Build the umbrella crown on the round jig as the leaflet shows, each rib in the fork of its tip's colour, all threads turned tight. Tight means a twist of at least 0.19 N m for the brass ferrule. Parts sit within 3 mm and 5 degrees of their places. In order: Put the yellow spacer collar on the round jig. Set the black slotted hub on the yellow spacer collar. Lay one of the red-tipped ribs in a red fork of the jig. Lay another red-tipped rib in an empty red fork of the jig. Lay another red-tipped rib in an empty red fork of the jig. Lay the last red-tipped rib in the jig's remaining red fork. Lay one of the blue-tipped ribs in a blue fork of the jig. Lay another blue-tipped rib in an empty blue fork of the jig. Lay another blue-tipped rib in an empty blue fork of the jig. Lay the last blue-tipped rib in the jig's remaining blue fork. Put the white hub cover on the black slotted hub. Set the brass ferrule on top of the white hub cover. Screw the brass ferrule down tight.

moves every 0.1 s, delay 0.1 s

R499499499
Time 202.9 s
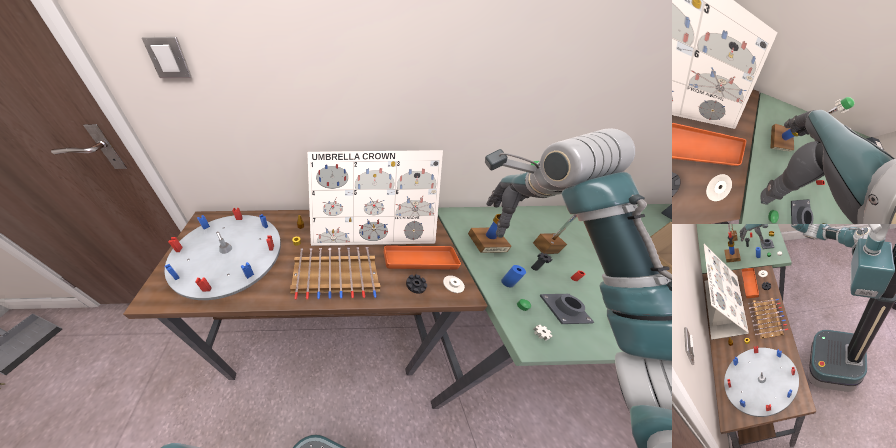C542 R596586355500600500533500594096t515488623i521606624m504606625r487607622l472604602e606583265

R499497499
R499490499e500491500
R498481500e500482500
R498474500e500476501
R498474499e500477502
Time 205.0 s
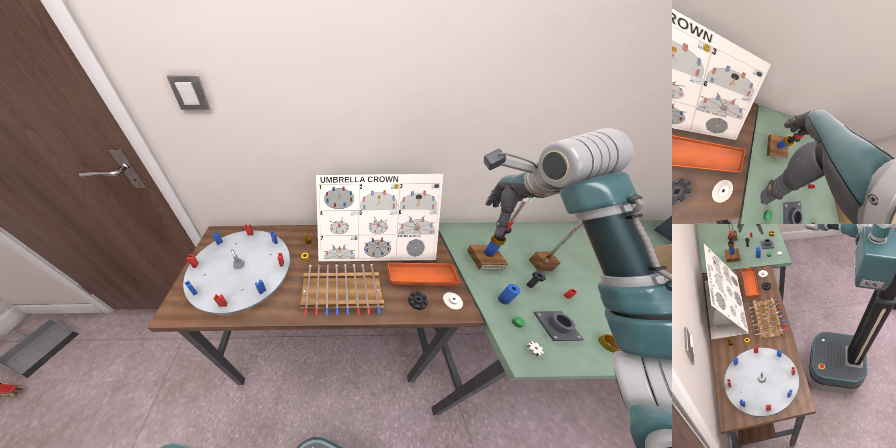C542 R596586355500600500533500594096t515488623i521606624m504606625r487607622l472604602e606584265

B501553515
B501559517
B501565519
B501570521
B501573522
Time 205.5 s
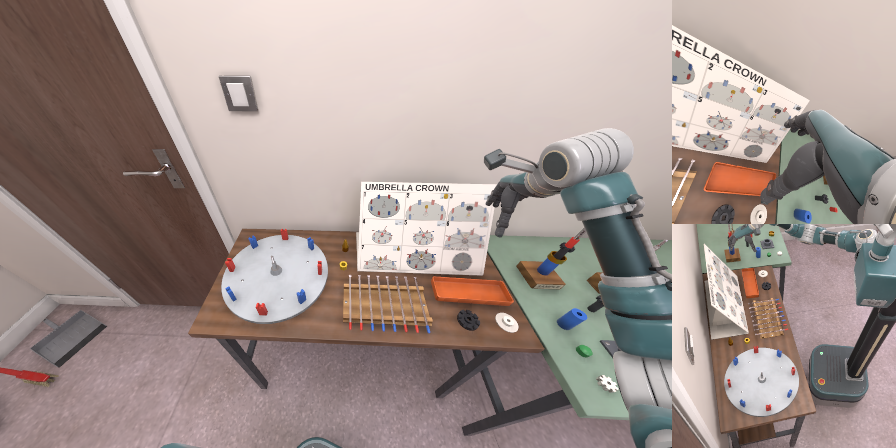C542 R596586355500600500533500594096t515488623i521606624m504606625r487607622l472604602e608584264

B501574522
B501573522
B501572521
B501569521
B501565519
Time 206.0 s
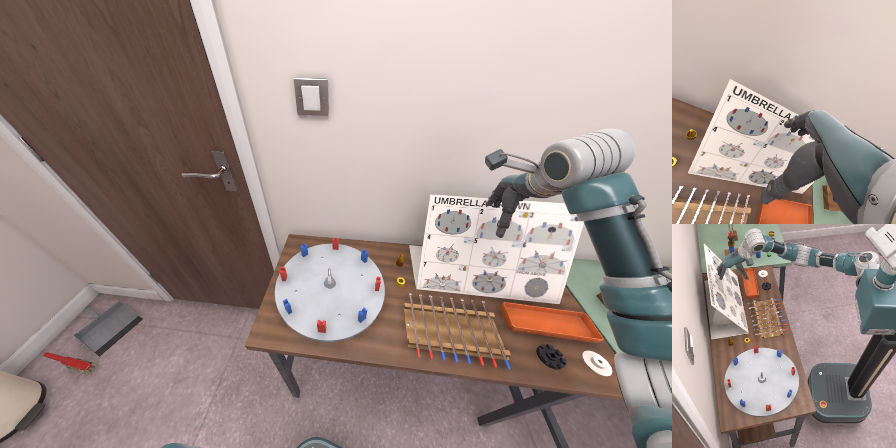C542 R596586354500600500533500594096t515488623i521606624m504606625r487607622l472604602e609584263

B501558518
B501551515
B501543513
B501535510
B500525508
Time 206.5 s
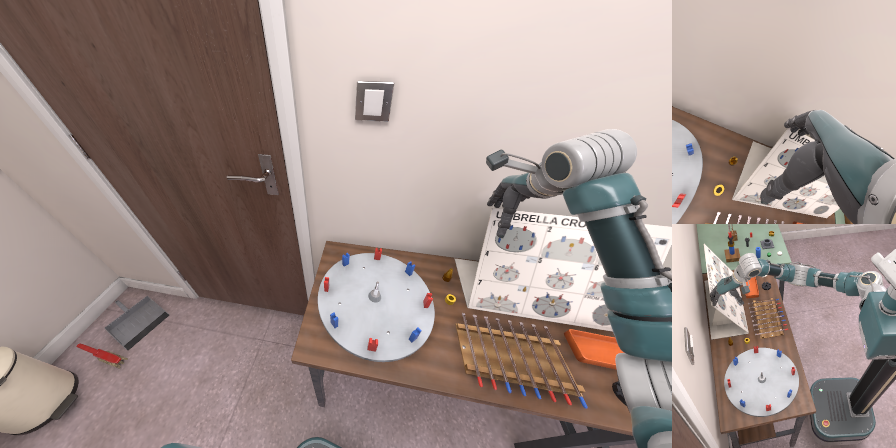C542 R597586354500600500533500594096t515488623i521606624m504606625r487607622l472604602e608584264

B500514505
hold
hold
hold
hold
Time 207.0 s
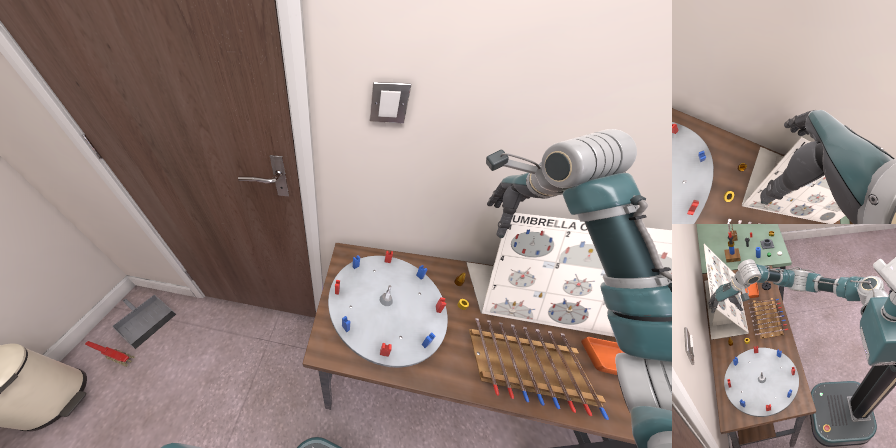C542 R597586354500600500533500594096t515488623i521606624m504606625r487607622l472604602e605584265

hold
hold
hold
hold
hold
hold
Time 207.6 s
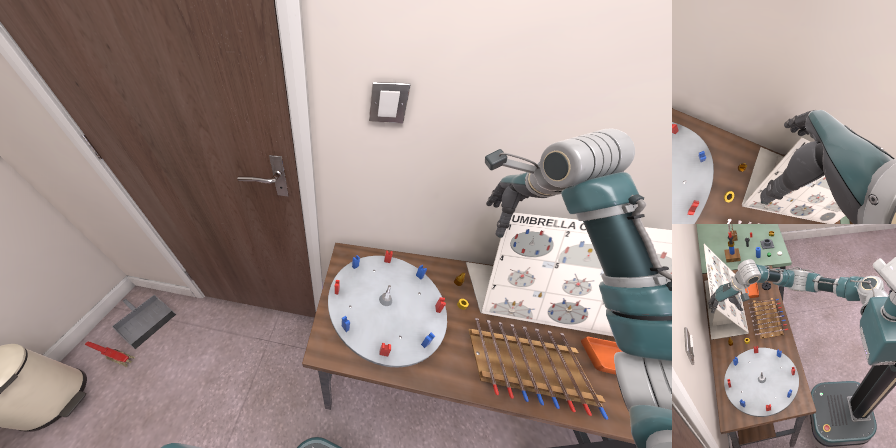C542 R596586355500600500533500594096t515488623i521606624m504606625r487607622l472604602e605584265

Ri501500500m501500500r500484501l500495502
Ri502500500r500456492l502471507
Ri502500500m502500500r502438465l506442491
Rr503452448l507441463
Rr502478457l505467455
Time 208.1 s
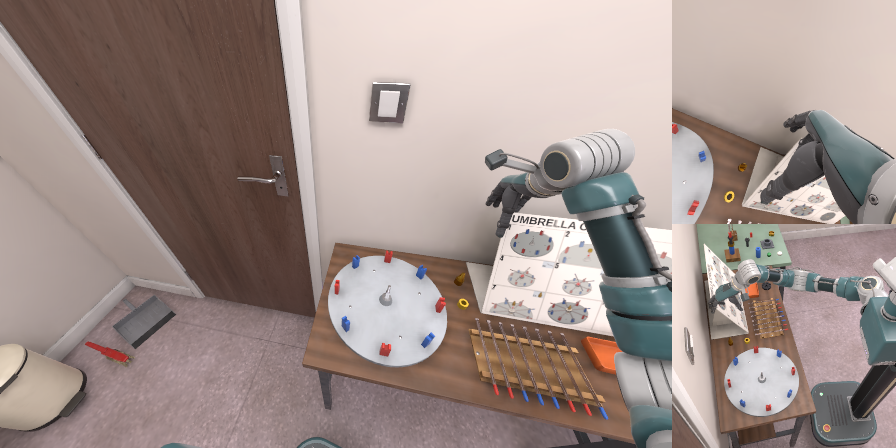C542 R596586355500600500533500594096t515488623i523605624m506606625r488550601l475558603e605584265

Rl501492467
Rr500500495l500501487
R498500499t500501500i501495501m500498500r500501496l500500495
R498506496500502499500t500507501i501490501m500493500
R497514492500504499500t500511501i500486501m500488500
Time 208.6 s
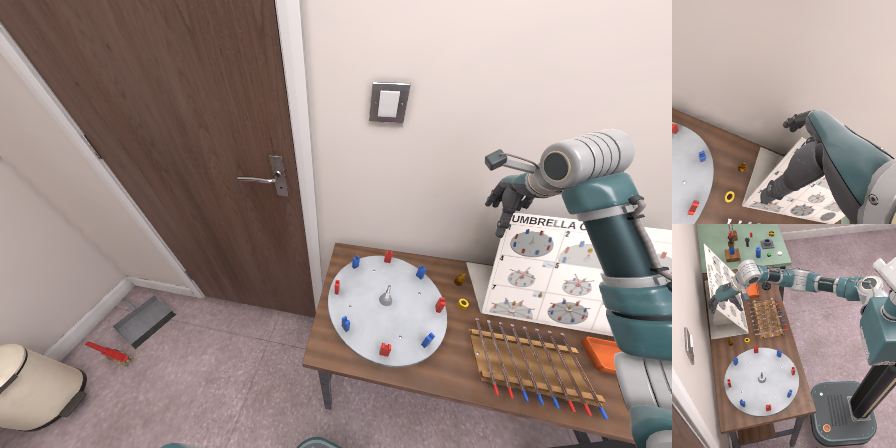C542 R596586354500600500533500594096t515489623i524602625m506605625r490540568l478539560e605584265

R496526487501507498500t500514501i500488500m500488500
R496535483501509497500t500513500i500489500m500488500
R495540480500511496500t500512500i500489500m500488500
R495541480500511496500t500513500i500488500m500488500
R495541480500511496500t500513500i500488500m500488500
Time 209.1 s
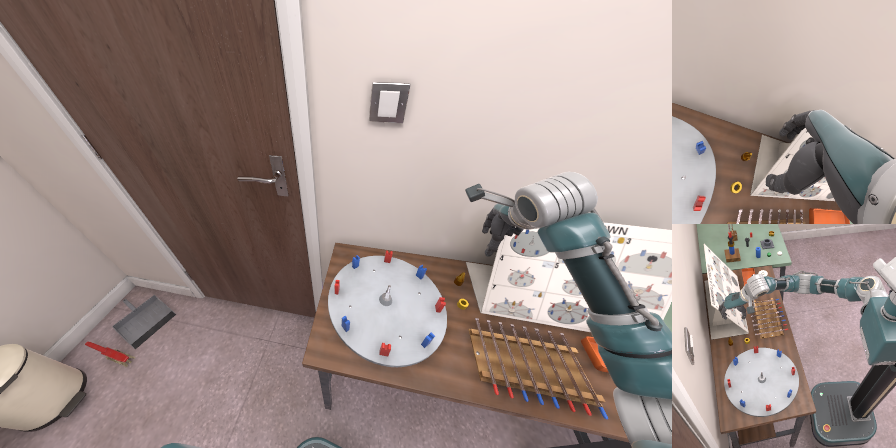C542 R595602347505600500547497588061t515508624i524583626m506586625r490540566l478539560e606592258

R495541480500511496500t500511500i500495500m500488500
R495541480500511496500t500508500i500495500m500495500
R495542481500511497500t500502500i500497500m500495500
R496543484500510497500t500502500
R496544487499508497500t500504499i500497499m500496499r500500499l501501499e495515484
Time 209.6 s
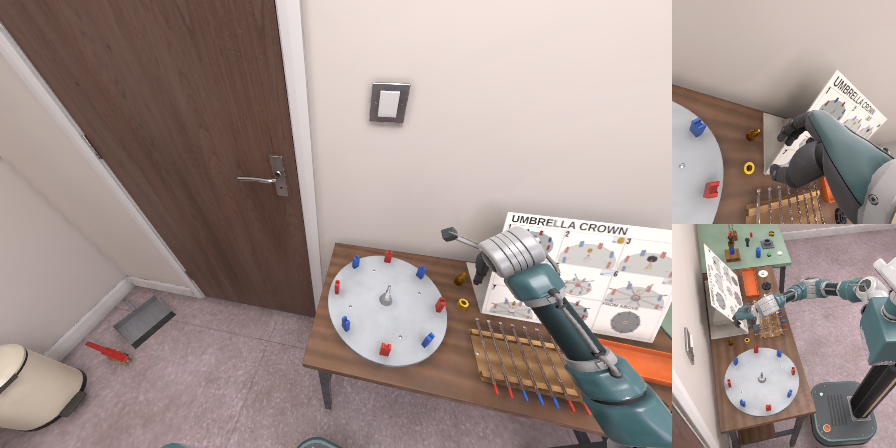C542 R593623337510599500562494578037t515521624i524572626m506573625r490540566l478539560e605603247

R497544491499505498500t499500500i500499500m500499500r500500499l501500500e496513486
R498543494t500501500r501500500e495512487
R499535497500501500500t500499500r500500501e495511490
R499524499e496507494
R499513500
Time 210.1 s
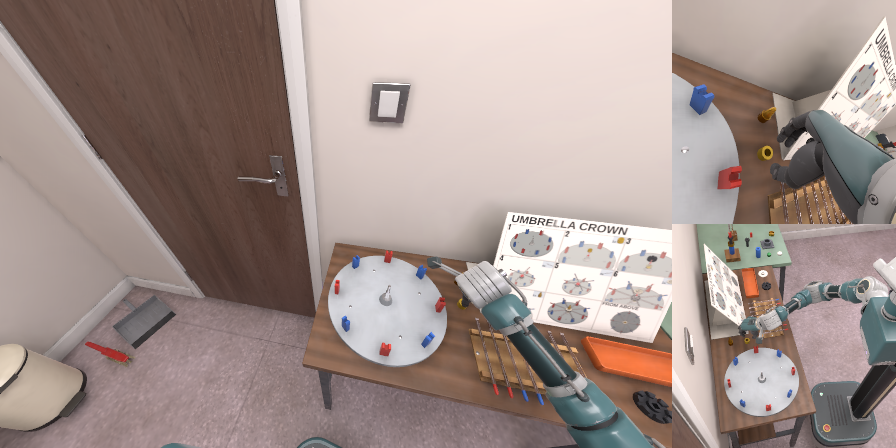C542 R593643334512599498567493574034t515522624i524571626m506572625r490540566l479539560e602610241

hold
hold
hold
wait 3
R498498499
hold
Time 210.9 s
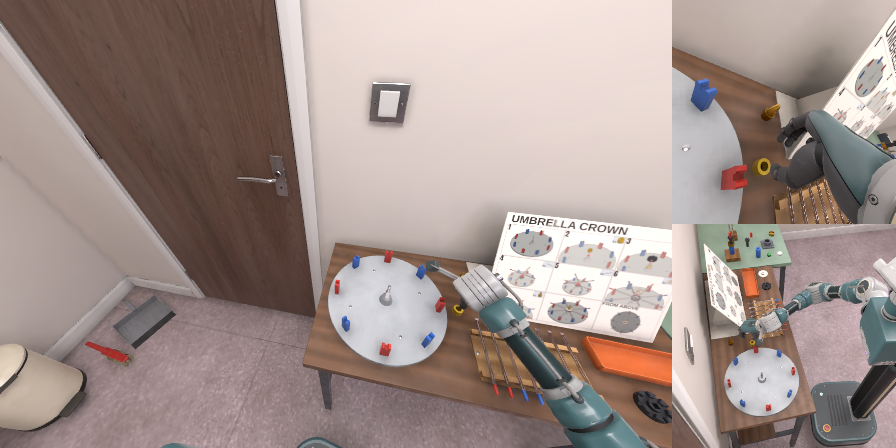C542 R593646334512599498567493574034t515522624i524571626m506572625r490540567l479539560e601611240

hold
hold
R499491500t500497500i500503500m500503500
R499482499
R499469499500499500500i500503500r500500499
R498464496500497502500
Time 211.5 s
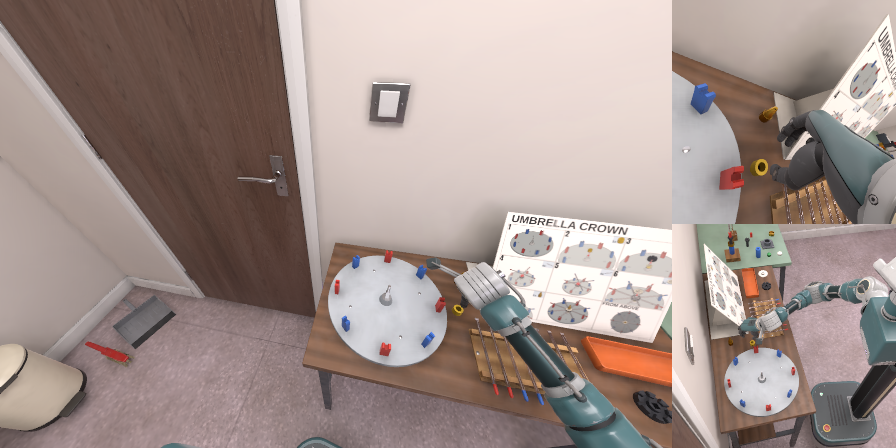C542 R593642334512599498567493574038t515520624i524573626m506574625r490540567l479539560e602610241

R495475492501490507500
R493497488501485511500
R495519490501487509500
R497530495e502503483
R497529499500498501500
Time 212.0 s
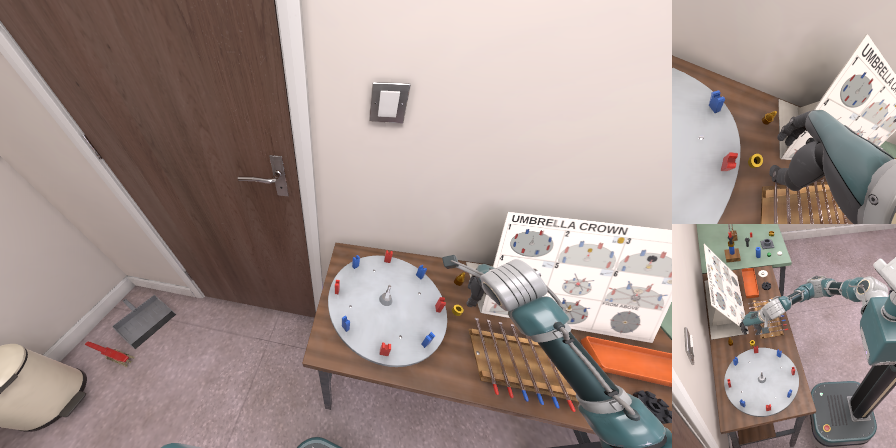C542 R590636331501600500555499584040t515519624i524574626m506575625r490540566l479539560e606607235

R499520500
R499509500
R499503499
hold
hold
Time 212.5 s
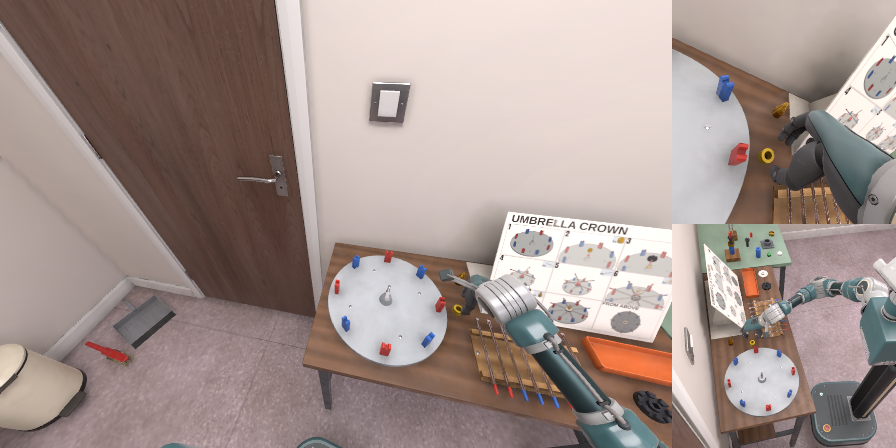C542 R590645330500600500553500585040t515519624i524574626m506575625r490540566l479539560e606609232

hold
R497508501
R495517503
R494522503
R496520502
R498516500
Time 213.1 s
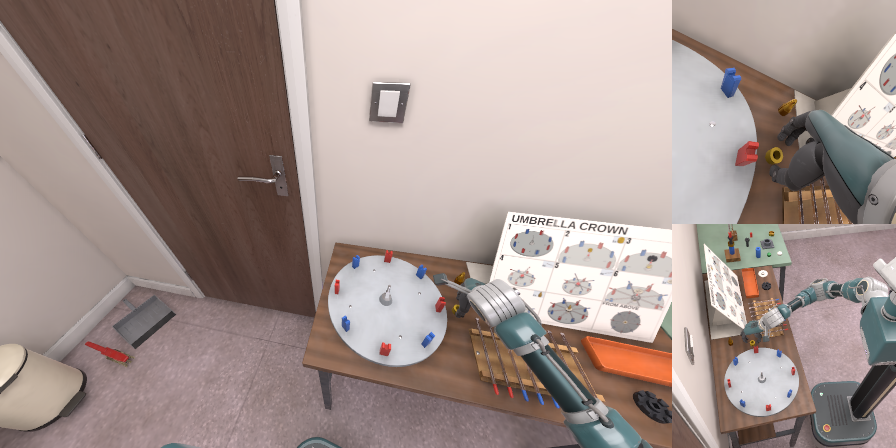C542 R589651331500600500553500584040t515519624i524574626m506575625r490540566l479539560e604611232

R499511499
R499505499
hold
hold
R499499500t500505501i500494500m500495500
R499498500
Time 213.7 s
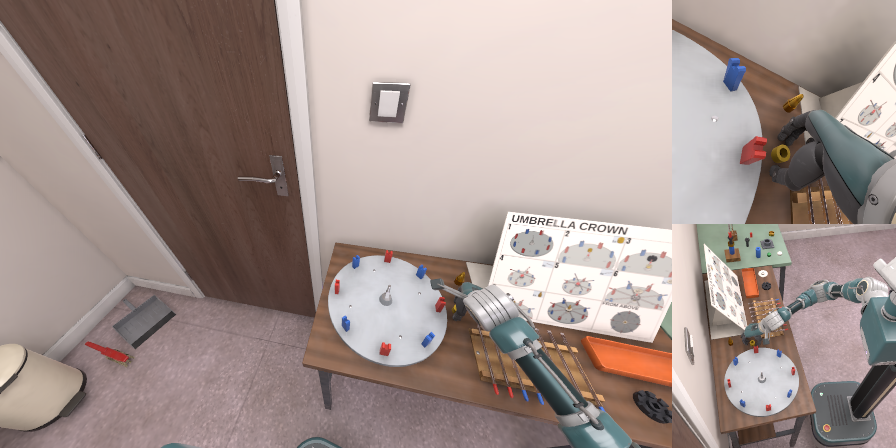C542 R589655331500600500554500584040t515519624i524574626m506574625r490540566l479539560e603612232

Rt500505500i500494500m500495500
Rt500506500i500494500m500495500
Rt500506500i500494500m500495500
Ri500494500m500495500
Rt500505500i500494500m500495500
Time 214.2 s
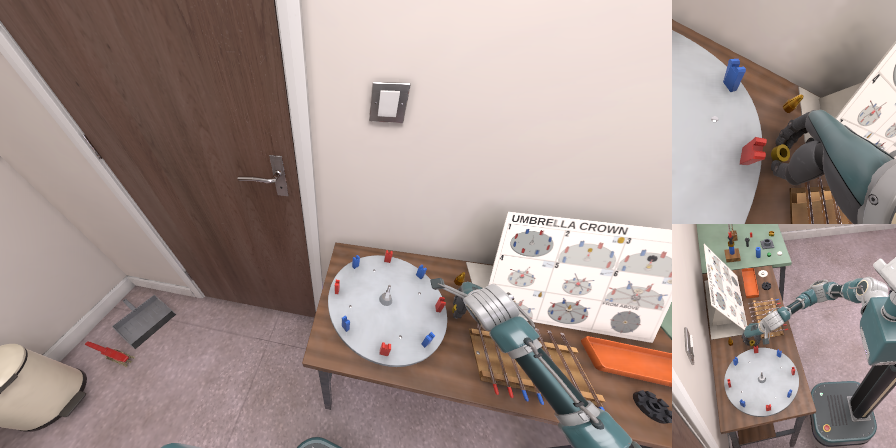C542 R589655331500600500553500584022t515528625i524564626m506566625r490540566l479539560e603612232

R499499499t500501500i500494500m500495500
Rt500504499i500498499m500499499
Rt501512497i499496498m500497498r500500498l500501498
Rt502519494i498494497m500495497r500500497l500500497
Rt502519494i498492497m500492497r500500497l501500497
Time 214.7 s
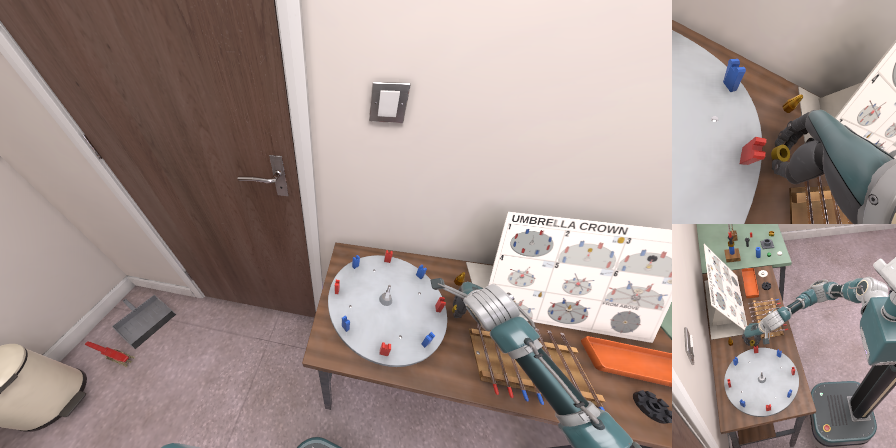C542 R589655331500600500553500584018t515529625i524561625m506564625r490540565l479539559e603612232

Ri498490497m500491497r500500497l501500497
R499498500r500500497
R499494500r500500497l500500498
R498488499r500500497l500500498
R499478499
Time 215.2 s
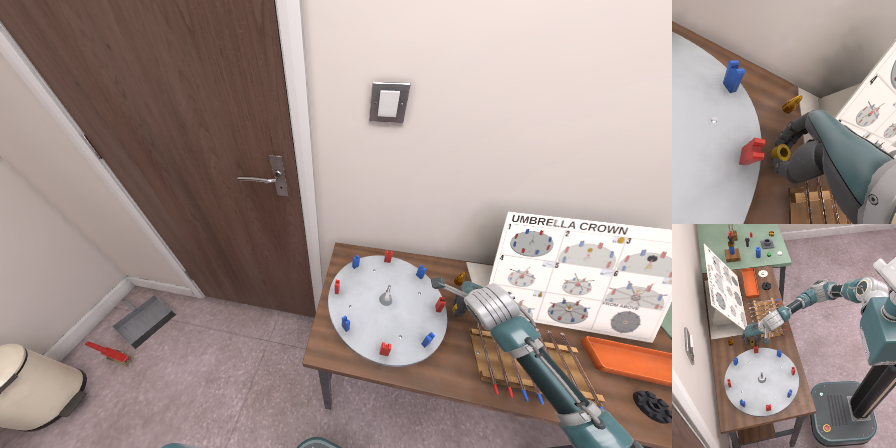C542 R589654331500600500553500585017t515531624i524561626m506564625r490540560l479539555e603612232

R499468500r500501497l500501498
R496455501
R489449501
R471455504i499491497r500501499l500501499e498493526
R452470507e487501534
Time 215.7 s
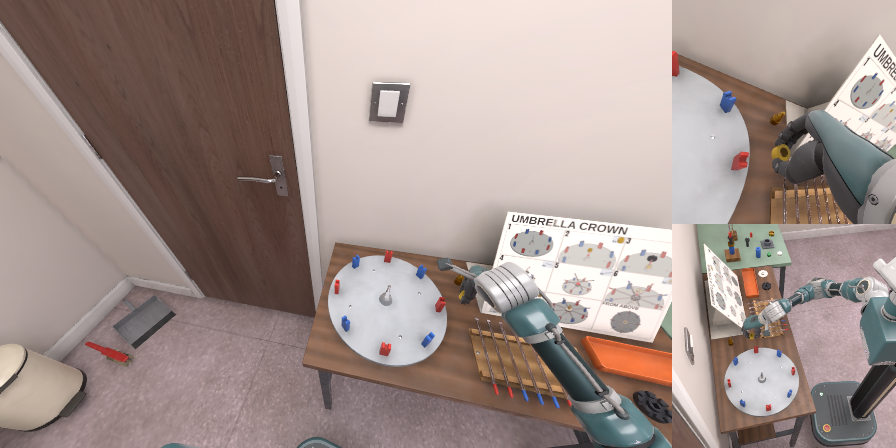C542 R586634332500600501554499584017t515531624i524561626m506563625r490541557l479540552e605608236

R439486509e477509538
R436495510m499491496r499501499l500501499e470513538
R435499510e466513537
R437499509e464510536
R443500508e466507531
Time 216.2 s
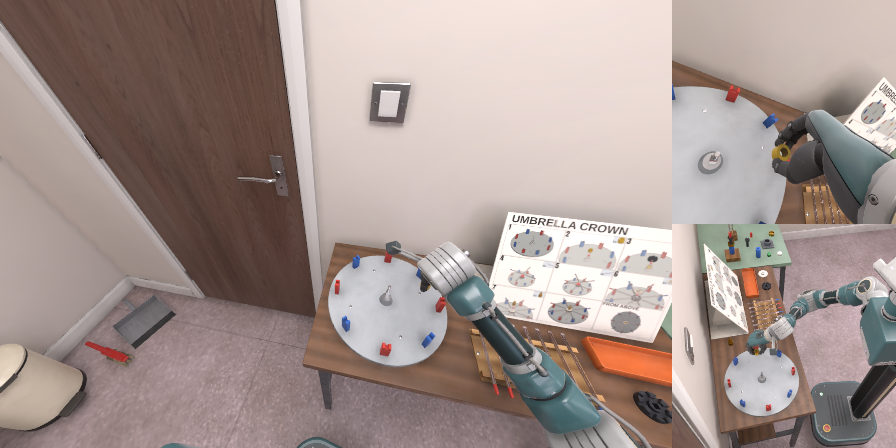C542 R557629336500600500553499585016t515531624i524561625m506563625r490542556l478542551e594612254

R452501507
R466502505
R478503503
R490502501
hold
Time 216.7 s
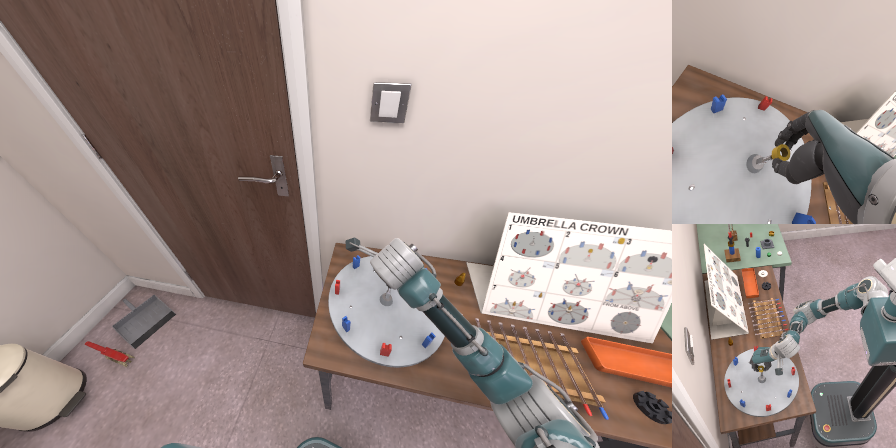C542 R539630339500600500553500584016t515531624i524561625m506563625r490542556l478542551e580615265

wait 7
R499500499
hold
hold
hold
R497505498
R496511498
R497515498
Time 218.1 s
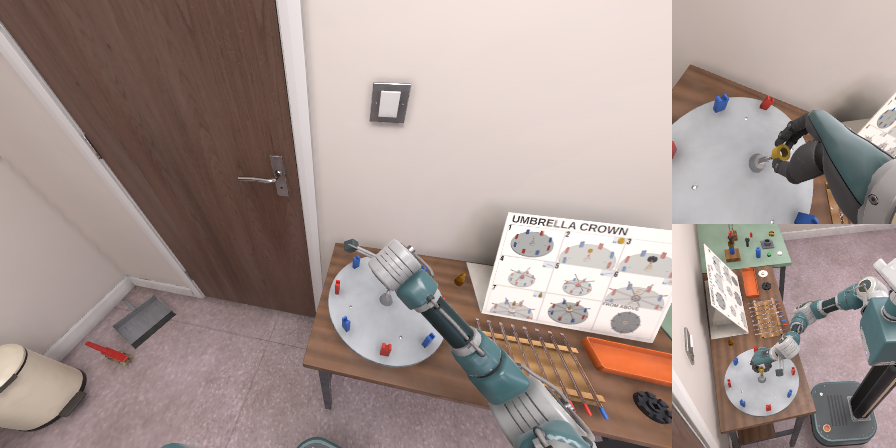C542 R538631339500600500553500585016t515531624i524561625m506563625r490542556l478542551e580615265

R498515499
R499515499
R499515499
R499515500
R499515500
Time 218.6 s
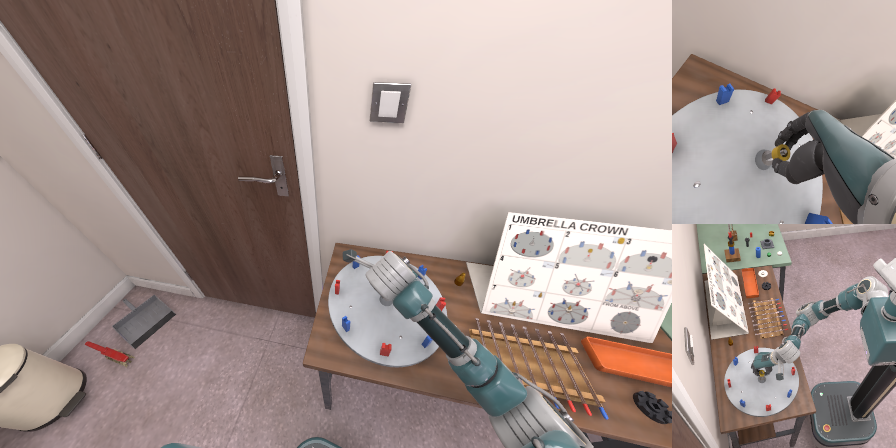C542 R538639338500600500553500585016t515531624i524561625m506563625r490542556l478542551e579618262

R499515500
R499515499
R499513499e502501497
R499511499
R499507500
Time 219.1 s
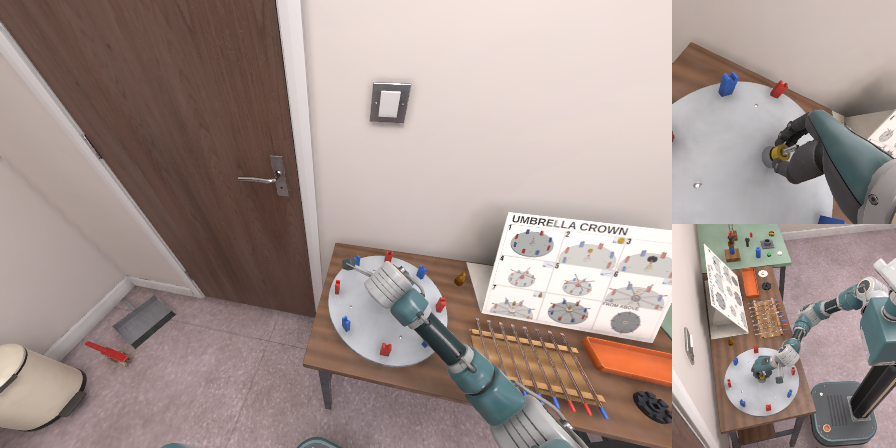C542 R538647338500600500553500585016t515531624i524561625m506563625r490542556l478542551e579620259

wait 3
Rt501509498i499495499m500496499
Rt500501500i500499500m500499500
Rt500499500i500501500m500501500
Rt500499500i500502500m500502500
Rt500498500i500503500m500502500
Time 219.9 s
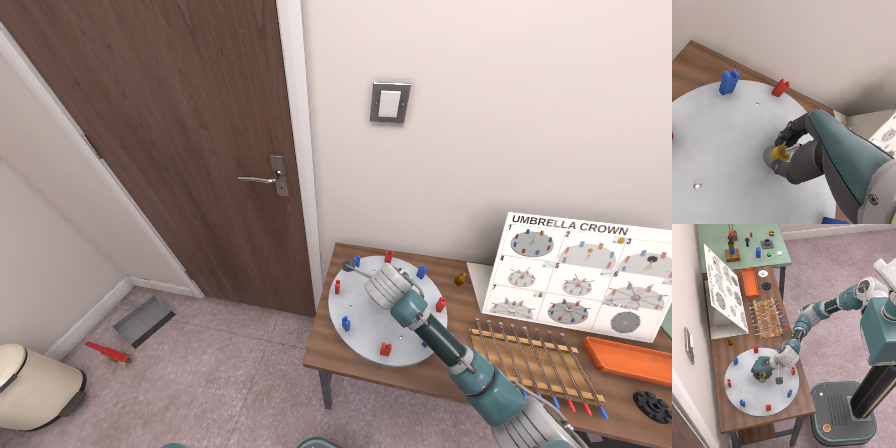C542 R538648339500600500553500585020t515528625i524562626m506565625r490542556l478542551e579620259

Rt500498500i500503500m500503500
Rt500492500i500509500m500508500r500500503l501498502
Rt500488500i500514500m500513500r500499504l501497503
Rt500484500i499518500m500517500r501497505l501498505
Rt500483500i499518500m501518500r500499506
Rt500486500i500514500l500500502
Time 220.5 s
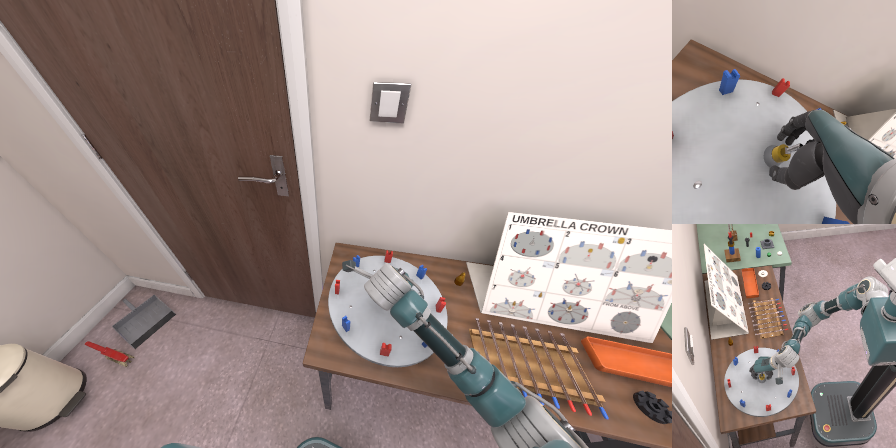C542 R537648339500600500553500585046t515516625i524577626m506578626r490541560l479539554e579620259

Rr500501503l500500502
Rr500500502
Rr500500502l501500502
hold
Rl500500502
R499496499
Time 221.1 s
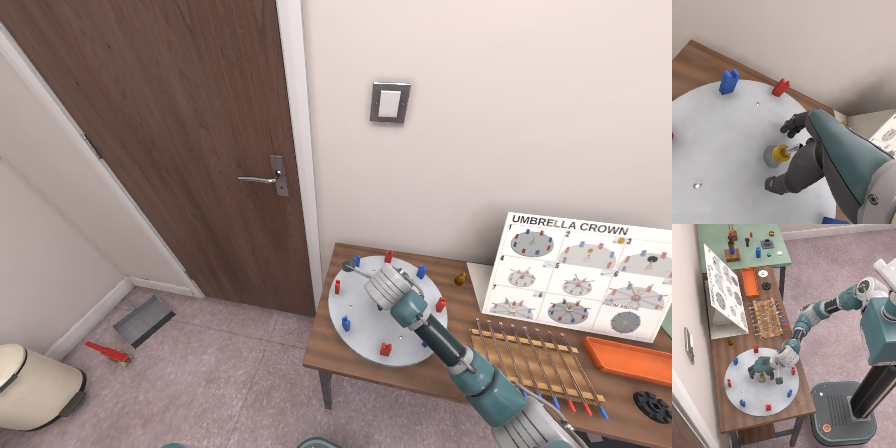C542 R537648339500600500553500585073t514502625i524591626m507591625r490541566l479539558e579620259

R499490499l500500501
R499480499
R500469499
R510462495500503500500
R526462487500507500500
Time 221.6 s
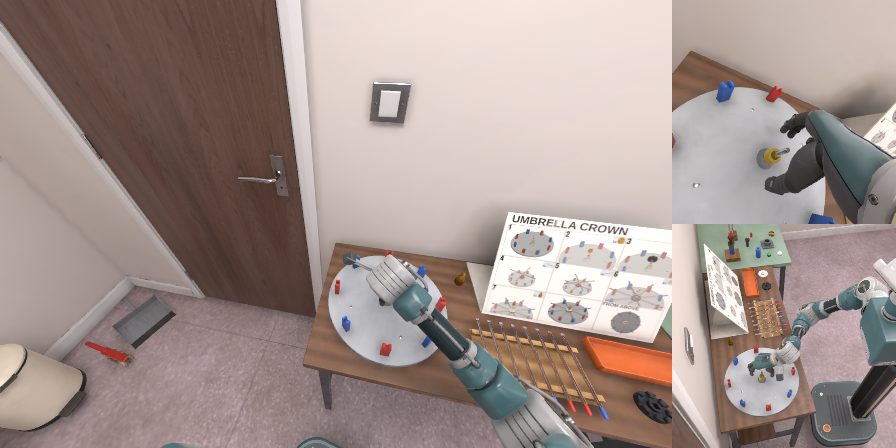C542 R538639338500600501554500584073t514502625i524591626m507591625r490541566l479539560e580619261

R544471479500511500500e526490487
R556485473499514500500e532492474
R561496470499515500500e533495464
R562500470500515500500e531495460
R562500470500516499500e530493459
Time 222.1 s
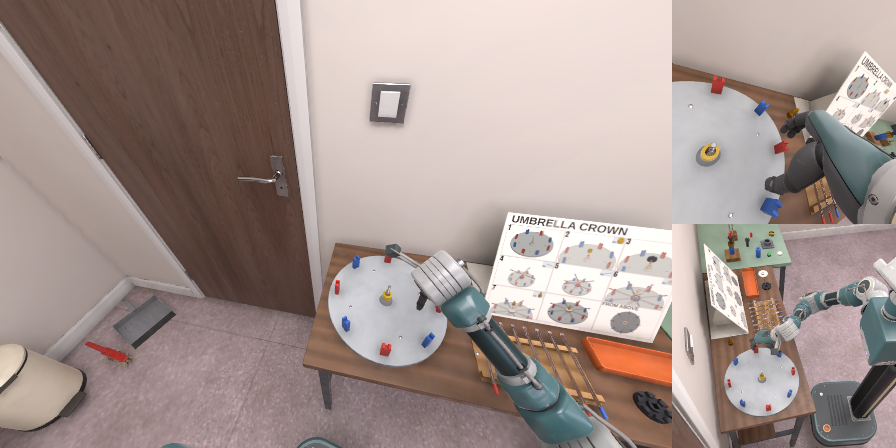C542 R563629327499600500570500571073t515502625i524591626m507591625r490541566l479539560e591615252

R562500471500516499500e527490458
R562500471500515499500e525487458
R562500470500515500500e523485458
R562499470500516500500e521483459
R562499470500516500500e519481460
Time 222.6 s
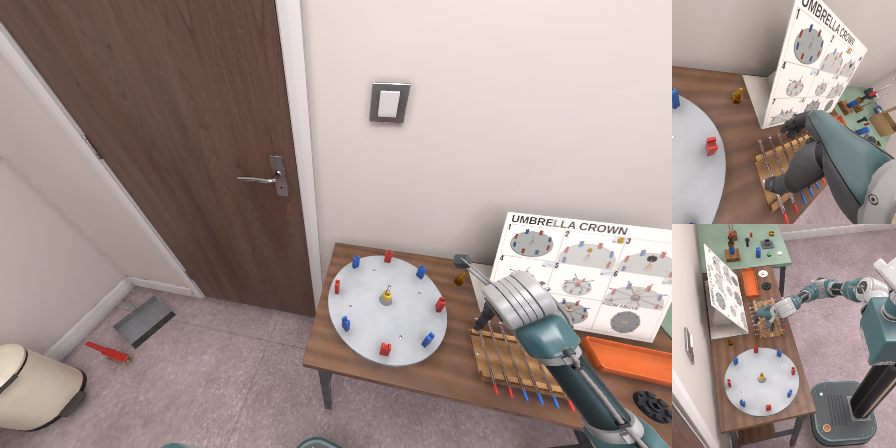C542 R595629313500600500587500550073t515502625i524591626m507591625r490541566l479539560e605610231

R561499470500515499500e516479462
R561500470500515499500e514479464
R561499471500515499500e512478468
R562499471500516500500e510478472
R562499470500516500500
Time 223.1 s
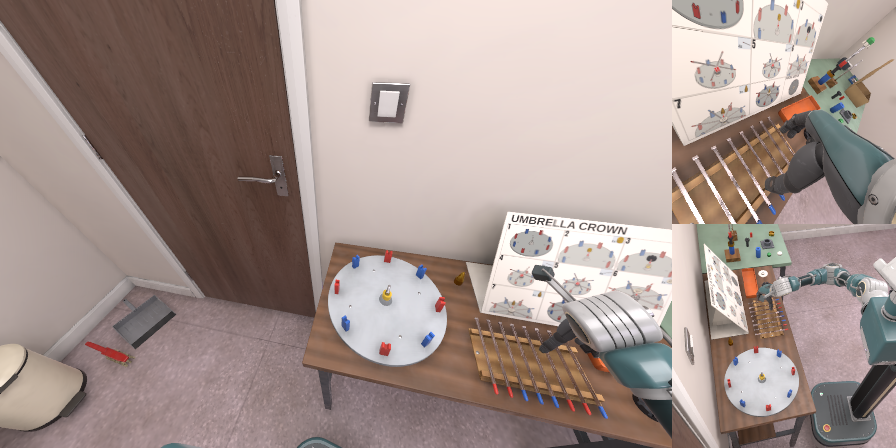C542 R626629298500600500597500525073t515502625i524591626m507591625r490541566l479539560e613599213

R562499470500515500500
R561499470499515499500
R561499470499515499500
R560503470500515499500
R558510471500515499500e503493498
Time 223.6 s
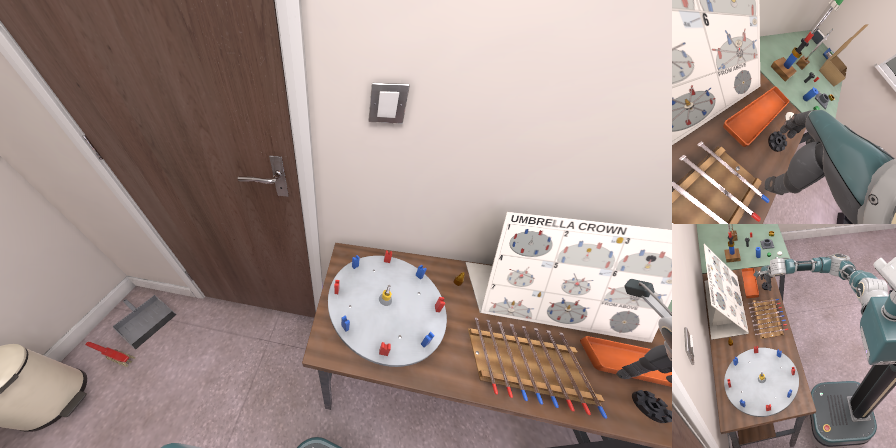C542 R658630284500600500600500498073t515502625i524591626m507591625r490541566l479539560e616591203

R546522477500512499500
R527536486500507499500
R510540495500503500500
R501532499
R499518500
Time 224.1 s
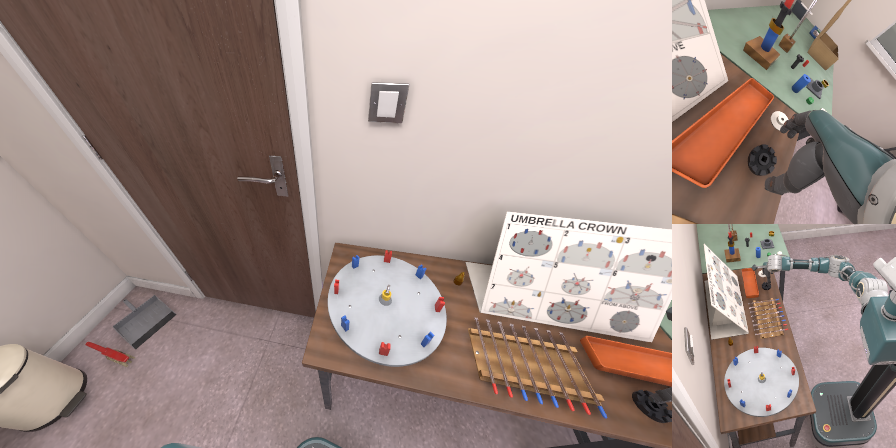C542 R675644276499600500599501483073t515502625i524591626m507591625r490541566l479539560e615593204

R498508499500500499500
hold
R498499500
hold
hold
hold
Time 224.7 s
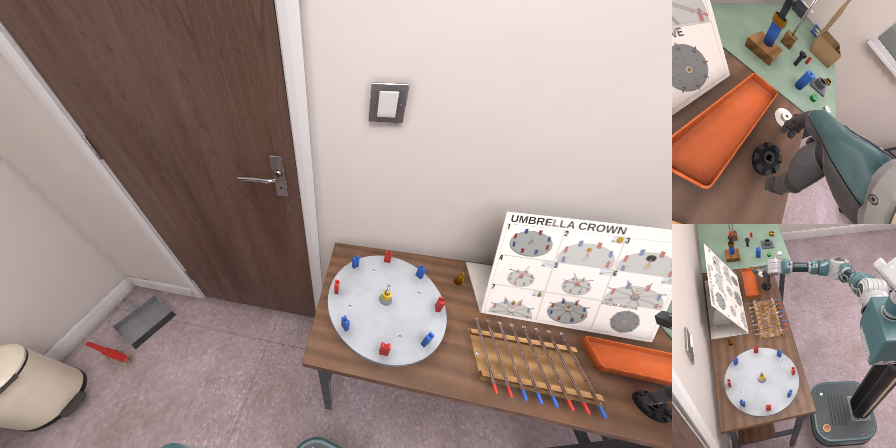C542 R675647276500600500599500483073t515502625i524591626m507591625r490541566l479539560e614595204

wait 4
R498506501
R498513503
R498517503
R498515501
R498511500
R498509499
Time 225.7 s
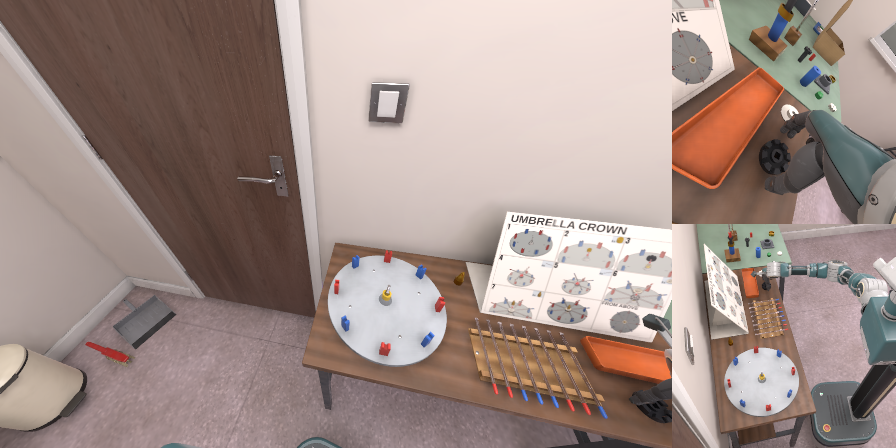C542 R675653277500600500599500483073t515502625i524591626m507591625r490541566l479539560e613598206

hold
hold
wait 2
R499499499i500499500m500497500
R499498499t500503500i500497500m500495500
R499497500
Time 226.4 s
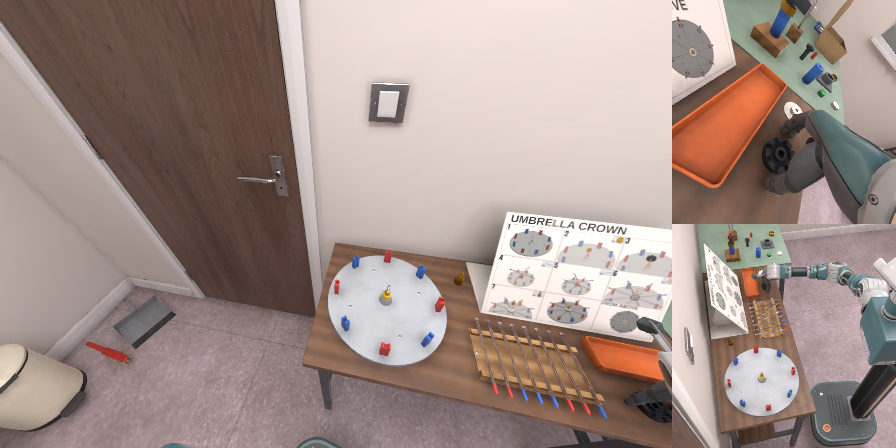C542 R675655277500600500599500483073t515502625i524591626m507590625r490541566l479539560e612599206

Ri500497500m500495500
R499498500t500503500i500497500m500495500
Ri500497500m500495500
Ri500497500m500495500
Rt500503500i500497500m500495500
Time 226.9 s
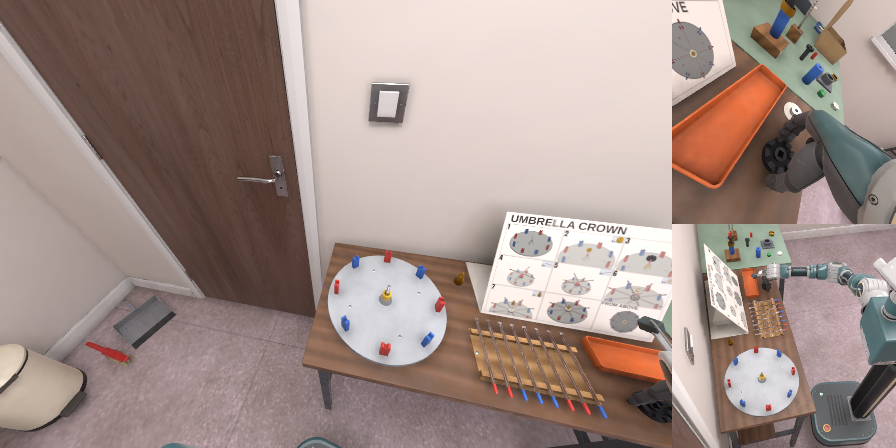C542 R675655277500600500599500484062t515507625i524586626m507582625r490541566l479539560e612599206

Ri500497500m500495500
Rt500503500i500496500m500495500
Rt500503500i500496500m500495500
Rt500498500i500496500m500499500
Ri500495500
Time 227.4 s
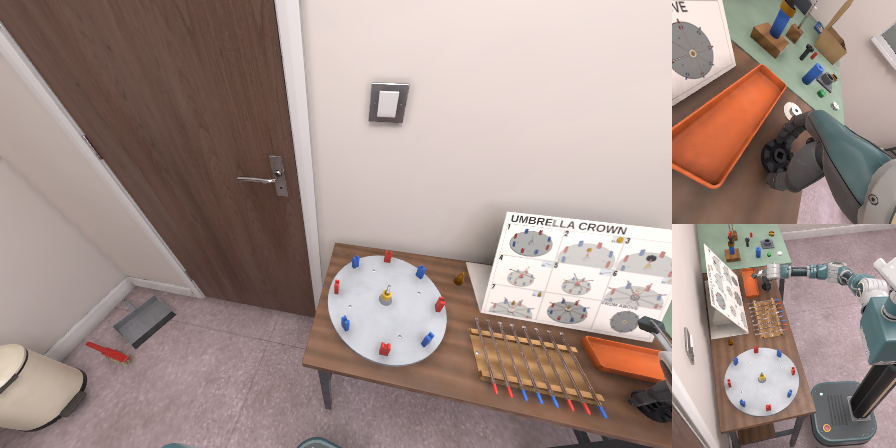C542 R675655277500600500599500483054t515509625i524580626m507576626r490541566l479539560e612599206

R499498499i500494500
R499493499i500494500
R499486499i500493500
R499475500i500493500
R497464500i500493500
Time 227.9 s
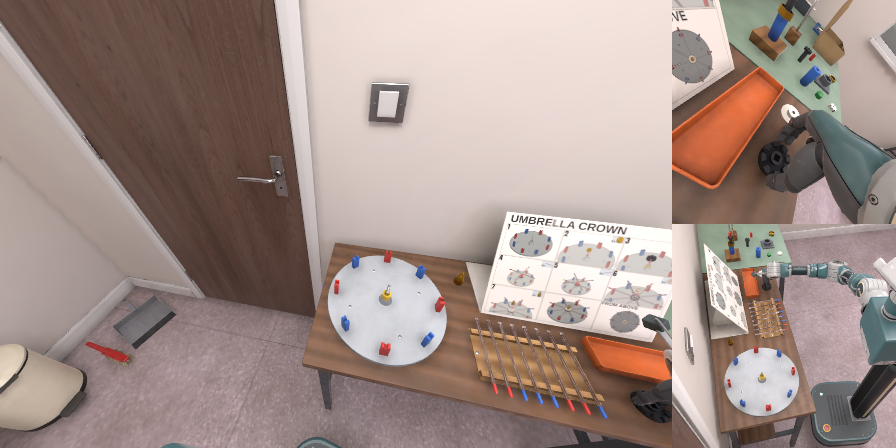C542 R675651277500600500599500483052t515507625i524571626m507576625r490541566l479539560e613598206

R493451502500498500500i500493500e510479495
R485446506500495500500i500493500e510477494
R468457514500490500500i500493500e506484494
R451476522500485500500i500493500e501495495
R441492527500481500500i499493500e499501498
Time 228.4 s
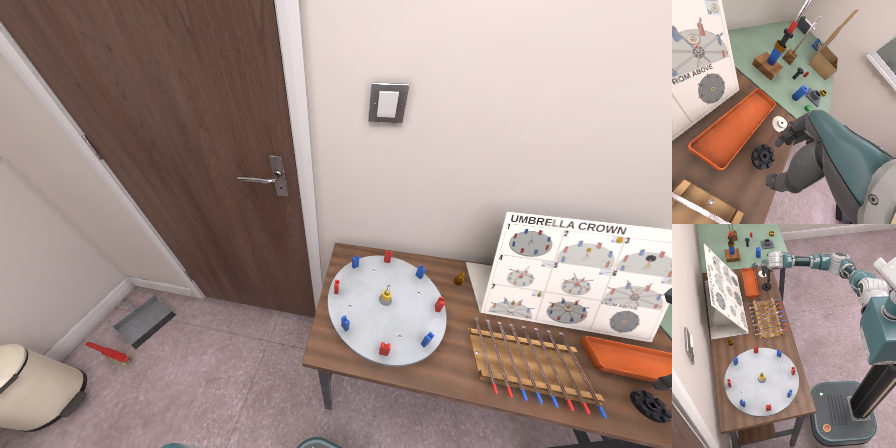C542 R666630281500600500600500493046t515507625i524561626m507576625r490541566l479539560e616589203

R439497528500480500500i499493500e497508502
R438500528500480501500i500494500m500499500e496511506
R438500528500480501500t501509500i499495498m500495499r500500499l500500499e496513511
R438500529500480500500t500502500i500496499m500497500r500499500l501500500e496514514
R438500528500480500500t500505499m500495500
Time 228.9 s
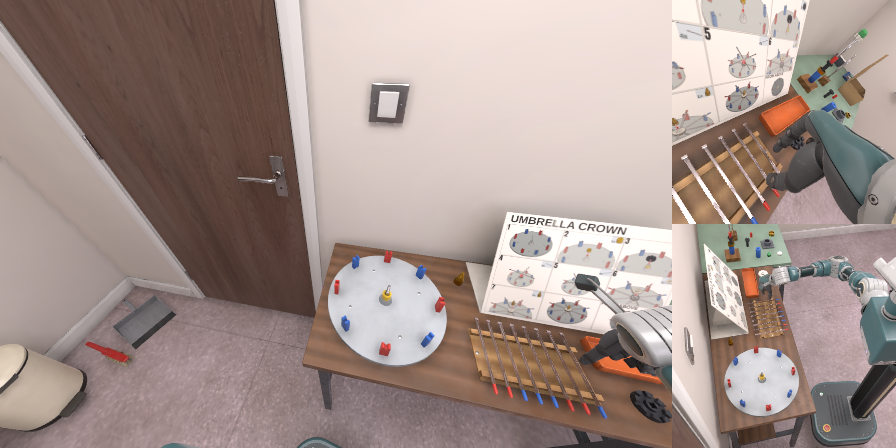C542 R636629295500600500596500527036t515511625i523551625m507573625r490540566l478539559e615593205

R438499528500480500500t500508499m500496500l500500501
R439500528500480500500m500495500
R438500529500480501500t500508500m500495500r500501500
R438500528500480501500t500507500m500495500
R438499528500480501500t500506500m500495500
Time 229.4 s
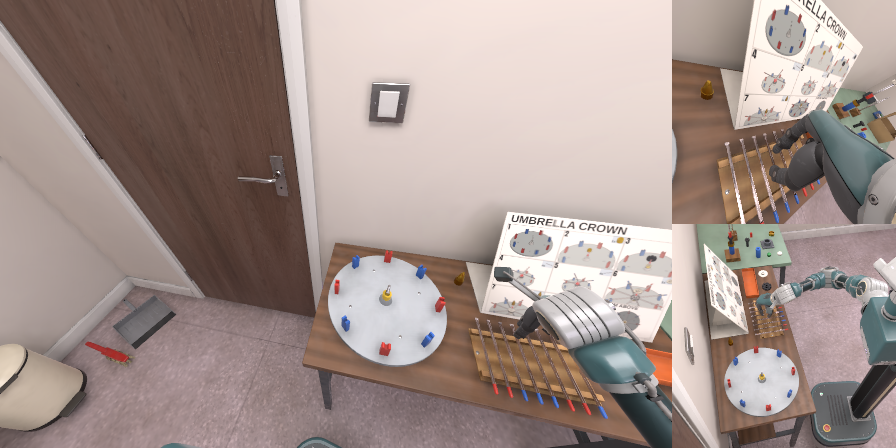C542 R605629309500600500581500559023t515520624i524550626m507566625r490540566l478539560e611602217

R439500528500481500500t500506500m500495500
R438499528500481500500t500505500m500495500
R438499528501480500500t500505500m500495500e483511536
R438499527501480500500t500505500m500495500
R439500527500480500500t500506500m500495500
